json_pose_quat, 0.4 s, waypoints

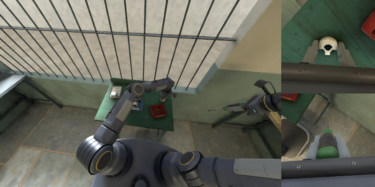R 368 -434 1093, 32 28 -90, 65 -76 0, 29. L 581 -124 795, 0 0 -100, -71 70 0, 39. Base. Head 9 52. Camera 47 10 1535, 61 10 -79, 15 -99 0
{"right": {"position": [0.368, -0.434, 1.093], "rotation": [0.077, -0.917, -0.335, -0.204], "gripper": 0.029}, "left": {"position": [0.581, -0.124, 0.795], "rotation": [0.000, 0.385, -0.923, 0.002], "gripper": 0.039}, "base": [0.000, 0.000, 0.000], "head": [0.155, 0.907]}

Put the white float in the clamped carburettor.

{"right": {"gripper": 0.019}, "left": {"position": [0.580, -0.124, 0.805], "rotation": [0.000, 0.387, -0.922, -0.002], "gripper": 0.037}}
